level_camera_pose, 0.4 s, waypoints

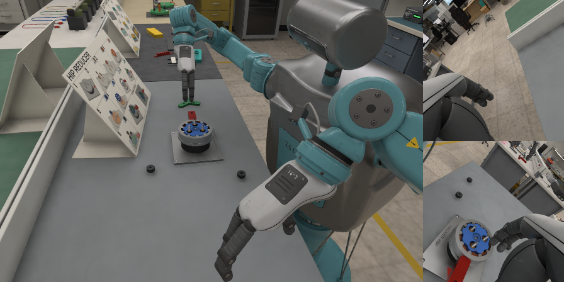R -59 408 835, 0 100 0, 3 0 -100, 77, tips 15 1 125, 24 93 126, 6 93 125. L 76 349 239, -1 100 0, 85 1 53, 96, tips 15 12 123, 21 -106 124, 4 -106 125. Base. Camera 1409, 2 58 81, 100 -3 0
R485602459500600500503500400077t500500500i500500500m500500500 L519587310499600500585501553096t500500500i500500500m500500500 B500500500

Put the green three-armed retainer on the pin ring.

R485602459500600501503500400077i500499500m501500500 B492501480
